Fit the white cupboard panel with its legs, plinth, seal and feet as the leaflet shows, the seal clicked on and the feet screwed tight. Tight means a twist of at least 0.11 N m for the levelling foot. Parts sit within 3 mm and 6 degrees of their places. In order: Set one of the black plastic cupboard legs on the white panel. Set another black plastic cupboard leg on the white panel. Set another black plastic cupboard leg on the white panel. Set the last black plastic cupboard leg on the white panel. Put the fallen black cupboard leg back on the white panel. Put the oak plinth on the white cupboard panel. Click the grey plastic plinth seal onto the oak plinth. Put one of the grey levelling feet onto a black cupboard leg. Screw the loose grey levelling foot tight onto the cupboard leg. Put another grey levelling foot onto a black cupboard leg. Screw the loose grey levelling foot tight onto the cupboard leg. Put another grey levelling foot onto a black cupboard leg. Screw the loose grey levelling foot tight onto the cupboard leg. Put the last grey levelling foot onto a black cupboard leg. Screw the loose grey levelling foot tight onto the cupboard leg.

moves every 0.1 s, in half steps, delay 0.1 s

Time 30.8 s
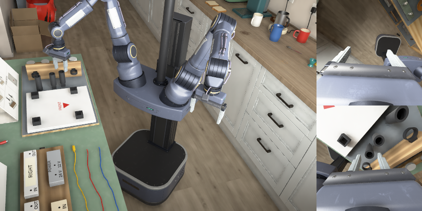C539 R385731599500600500407500536050e443628630 L564695478500600500414500552110e581628554

R501498502
hold
hold
hold
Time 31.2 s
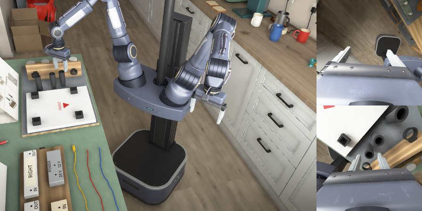C539 R385731599500600500407500536050e443628630 L564695478500600500414500552110e581628554

hold
hold
hold
hold
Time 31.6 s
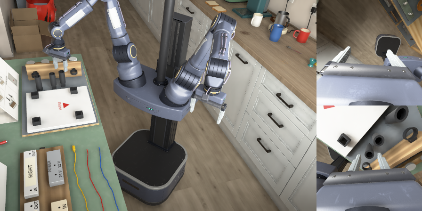C539 R385731599500600500407500536050e443628630 L564695478500600500414500552110e581628554

hold
hold
hold
hold
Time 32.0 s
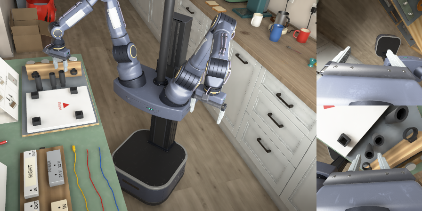C539 R385731599500600500407500536050e443628630 L564695478500600500414500552110e581628554

hold
hold
R501526502
R501552502
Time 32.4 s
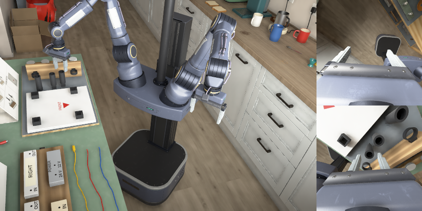C539 R385731599500600500407500536050e443628630 L564695478500600500414500552110e581628554

R499558503
R501546502
R501526502
hold
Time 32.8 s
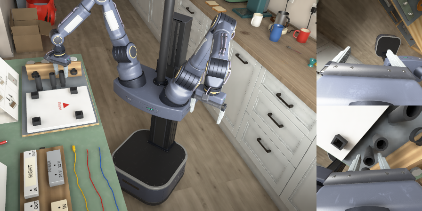C539 R385741599500600500407500536050e438630622 L564695478500600500414500552110e581628554

hold
R503498501500500500470
hold
R501500502
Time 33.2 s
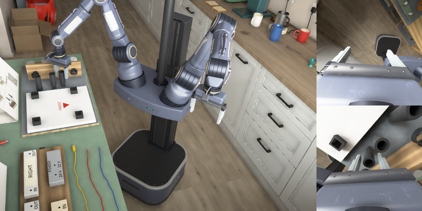C539 R385742599500600500407500536050e438630621 L564695478500600500414500552110e581628554

hold
hold
hold
hold
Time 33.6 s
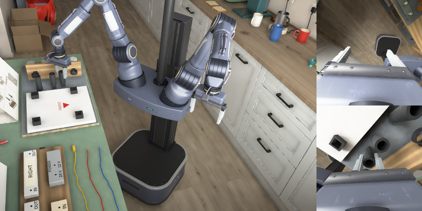C539 R385743599500600500407500536031e438630621 L564695478500600500414500552110e581628554

hold
R503462501
R502424499
R504402494
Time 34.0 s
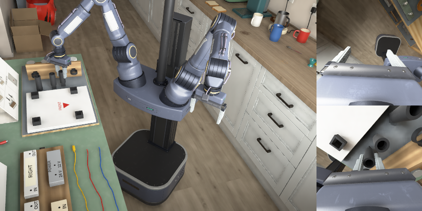C539 R385742599500600500407500536031e439629623 L564695478500600500414500552110e581628554

R509400484
R520406466
R531420447
R541442427
